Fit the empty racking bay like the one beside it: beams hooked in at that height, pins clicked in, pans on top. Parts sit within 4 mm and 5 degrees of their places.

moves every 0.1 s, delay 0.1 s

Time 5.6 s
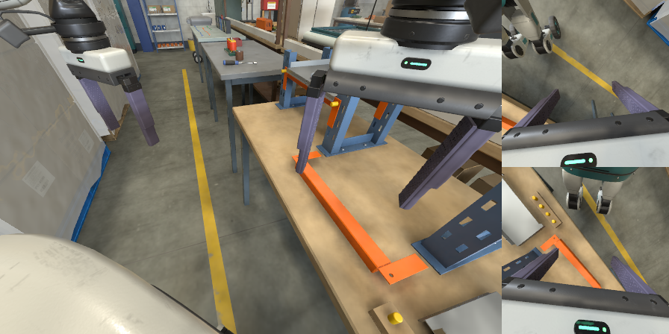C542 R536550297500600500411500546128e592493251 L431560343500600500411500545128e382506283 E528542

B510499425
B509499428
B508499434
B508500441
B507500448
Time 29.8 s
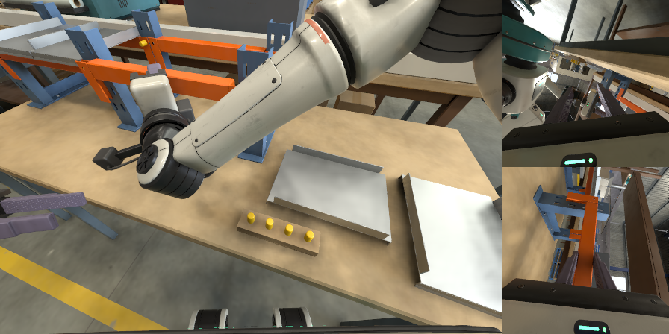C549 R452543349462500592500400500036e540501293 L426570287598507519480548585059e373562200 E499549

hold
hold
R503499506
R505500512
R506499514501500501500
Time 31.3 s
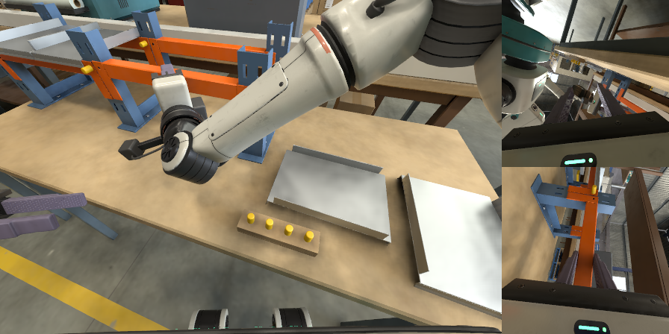C549 R455547357461500592500400500036e541502295 L426571287598507519480549585059e373562200 E499549

hold
hold
E495495
E483483
E474474
E476477
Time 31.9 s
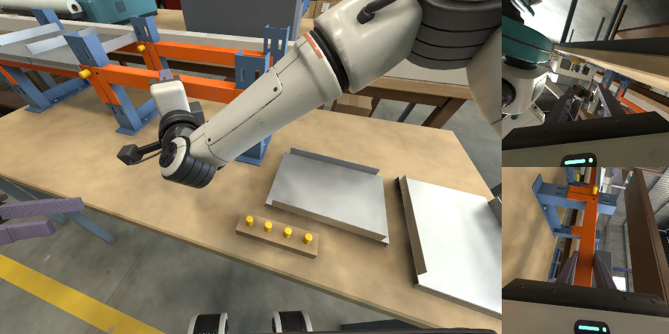C547 R452547356459500591500400499036e539502295 L424571285597507521478548585059e374562197 E498548

hold
hold
hold
hold
hold
hold
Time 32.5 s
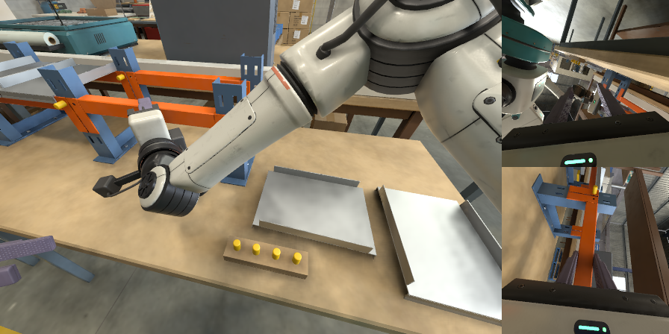C543 R441549350452500588500400500036e533504297 L420573277595507530471548582059e377564186 E493543

R500499500
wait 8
R500500500500500500523
R500502500
hold
hold
hold
hold
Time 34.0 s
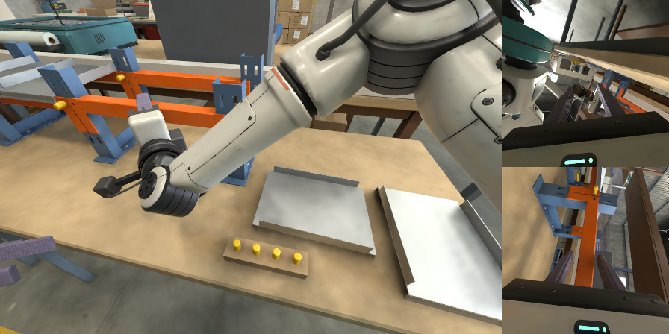C543 R441549350452500588500400500059e533504297 L420573277595507530471548582059e377564186 E493543

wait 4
L506501500501503501467
L518503499504509501500
R503500494 L532501501509513501500
R509500483 L545496505515514502500
R519498473497498498473 L552491506519513505500
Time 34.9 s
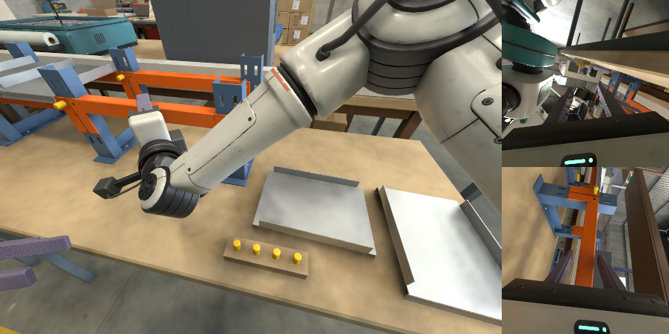C543 R442549349452500588500400500059e534504297 L428573278598506518481542589057e374562191 E493543

R530493467491493495500 L554488504519509510500
R531490470489491494500 L547489502515506510500
R522494481491493495500e538476493 L530494502508505507500e490469521
R512498491494495496500 L513501504502504504500e493478519
R509498494496496497500 L508503504500503502500e500508513
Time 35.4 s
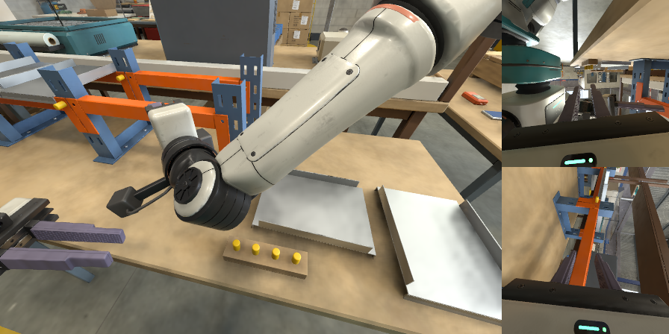C543 R455547335443515581492401513035e551492295 L452569280598517503494514599026e368551205 E493543

R509498494496497498500 L510502504500503502500e505527513
R509498494496497498500 L512502504500504502500
R510499494496497497500 L512502504500505502500
R510499494496497497500 L511502503500505503500
R509498494496496498500 L511502503501504503500e507519517
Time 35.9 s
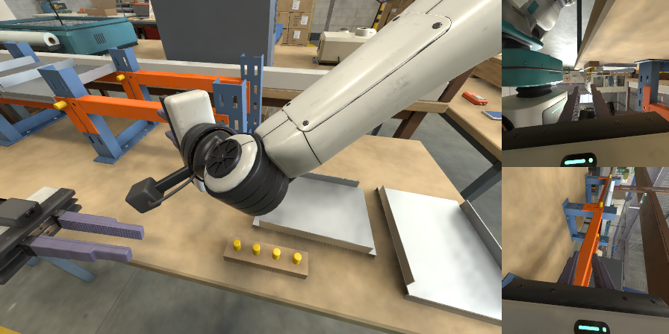C543 R460546331439524576485403519032e562487293 L458570282598521495502514599026e369560214 E493543

R510498494496496498500 L511502504501504503500e507517517
R520501492493494495500 L518504507501508503500
R533505489489491492500e551488475 L529506512502514504500
R540507487486489491500e557491469 L536507514504518505500
R536508488488490492500e549496472 L533508510506515508500
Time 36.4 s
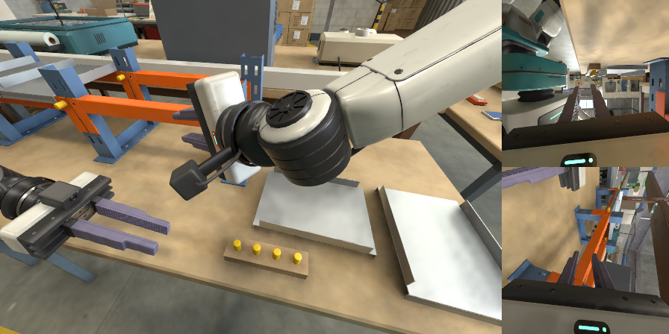C543 R471546327434539565474408529032e581483286 L468572286594527480517513598026e376573232 E493543

R530509490490491493500 L527508506508511510500
R527511491490491493500 L524508505509510510500
R526508492491492494500 L523507505509509510500
R518503496495495496500e483471461 L517505503508506508500
Re490488483 L510503501506503505500
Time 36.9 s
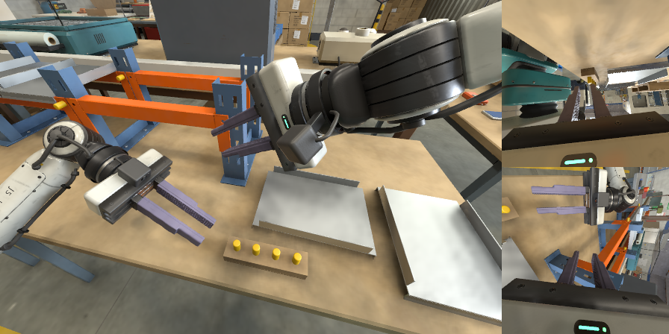C543 R488551322431559543456420540032e594474266 L484576290581547464539505592026e390575258 E493543

R501502500 L509503501505502505500
L509503500505502505500
R500501499500500500500 L509503500504503505500
L506502501503502503500
hold
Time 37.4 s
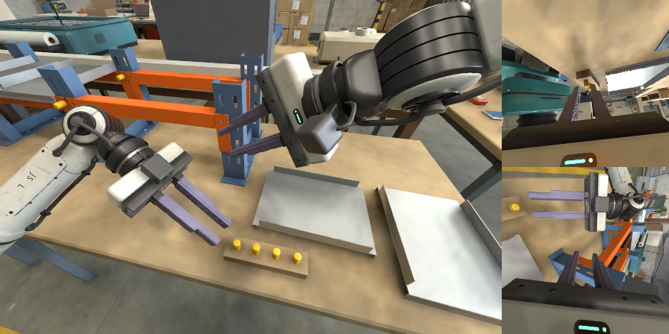C543 R490551322431560541455420540032e592471262 L489578290573558464544500590026e394572265 E493543

R500500500
hold
hold
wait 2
R500501500
hold
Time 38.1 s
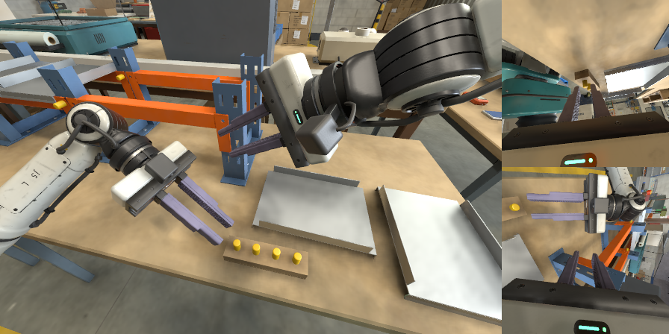C543 R490551322431560541455420540032e592471262 L490578291572559465544499590026e395572266 E493543

hold
hold
hold
R499499501500501500500e503503504
R499498503499502500500e507506507
R500498504498503499500e509509509
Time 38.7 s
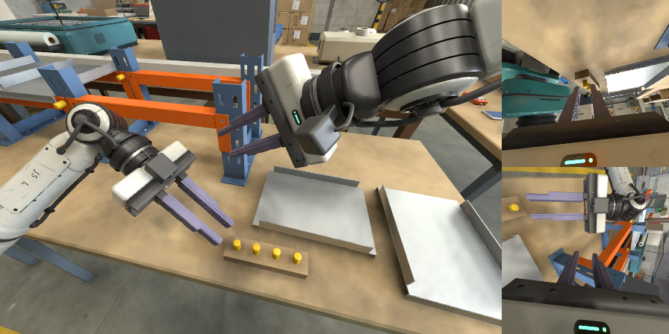C543 R490551322432560542455421541032e593472263 L490578291572559465544499590026e395572266 E493543

R502498502497504498500e512512511
R504498500496504498500e516516513
R506499496494504497500e518519515
R509501489490502495500e520523515
R513501480487499494500e522526514
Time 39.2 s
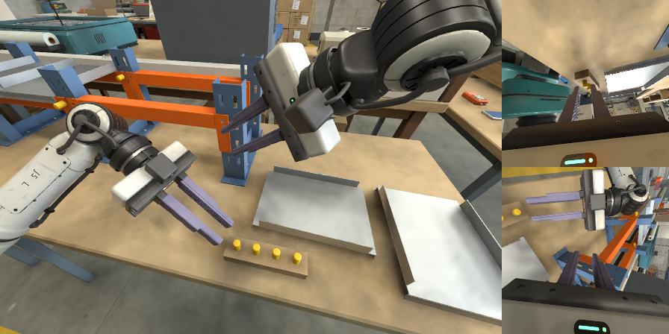C543 R492550321438567541455427551032e600480270 L490578291572559465544499590026e395572266 E493543

R516500470485495494500e523529512
R520497460483491494500e523531510
R523492452482486494500e523532507
R527487446482481496500e522532504
R530482444483478499500e521531501
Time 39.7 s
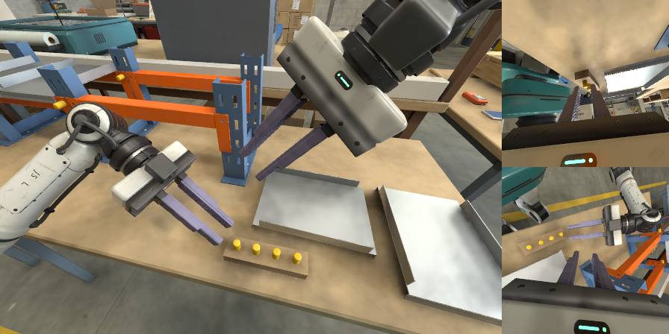C543 R503547301443582508438451561032e613495275 L490578291572559465544499590026e395571266 E493543

R533477444484476501500e519529499
R536474447487475503500e516526497
R537474452489476504500e514522495
R535476459492478505500e511518494
R531480468494481505500e509515495
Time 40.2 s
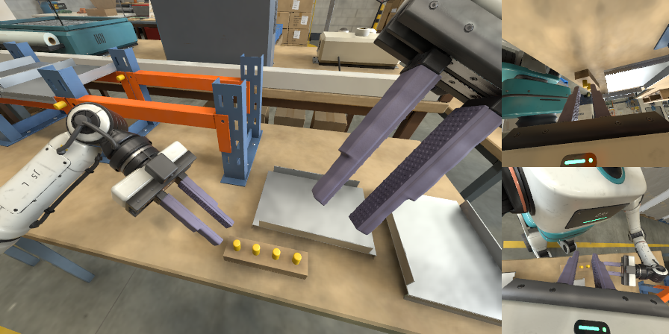C543 R523534272446576463417460538032e624511273 L490578291572559465544499590026e395572266 E493543

R525485477495486504500e506511496
R516491485497491502500
R507496493499495501500
R502499498
R500500500
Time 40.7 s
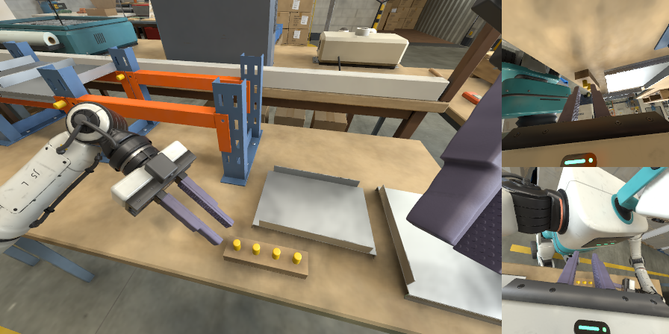C543 R533528263450571450413456524032e627516271 L490578291572559465544499590026e395572266 E493543

hold
hold
L508505496
L515511492
L515512492
L511510494500501500474
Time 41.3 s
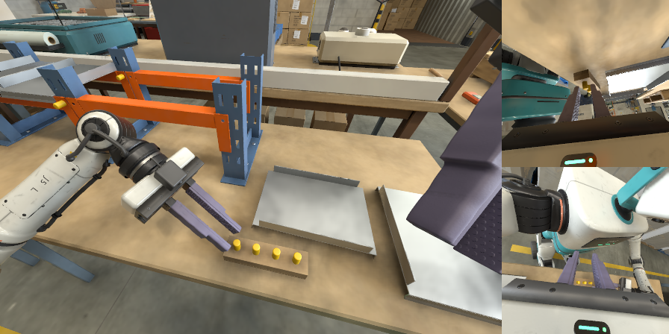C543 R533528263451571449413456524032e627516271 L494581289572559464545499590026e396573266 E493543

L506506497
hold
hold
L500497500
L500484500
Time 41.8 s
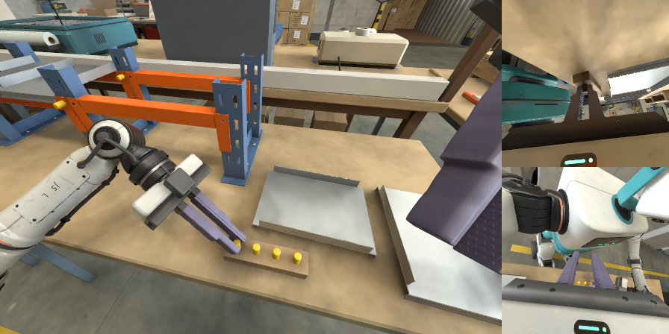C543 R533528263451571449413456524032e627516271 L496583287572559464545499589012e397575266 E493543

L500469501501500500500
L499455506509501501500
L498445510518502502500
L497441514524502502500e507458523
L497441517527502502500e508457520
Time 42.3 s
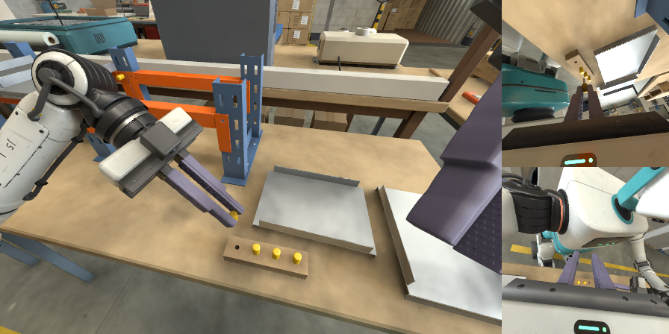C543 R533528263451571449413456524032e627516271 L495561291570567475547484587012e398563273 E493543

L497442521528503502500
L497444527528504502500
L497448537527505501500
L497454546526505500500
L497464553523505499500
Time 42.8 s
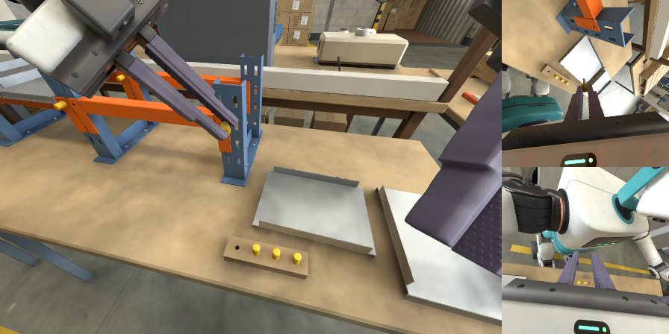C543 R533528263451571449413456524032e627516271 L493530307566575508555445564012e403539282 E493543

L498472558520506498500
L499481562517507498500
L499489564515506499500
L499498565514507500500
L499508564515508501500
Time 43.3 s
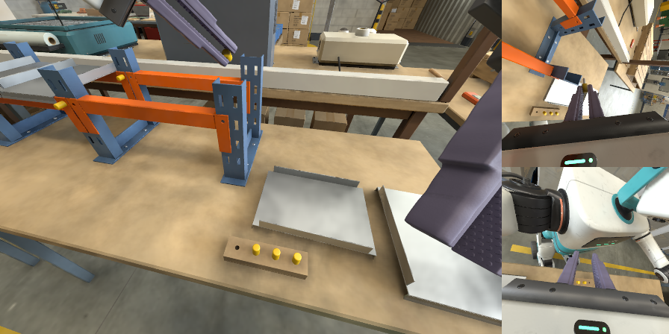C543 R533528263451571450413456524032e627516271 L492518339569569522561428534012e411529286 E493543

L501523558514508503500
L502537551513508505500
L503550540512508507500
L504557531511507508500
Re500501500 L506553527514504505500e500535502
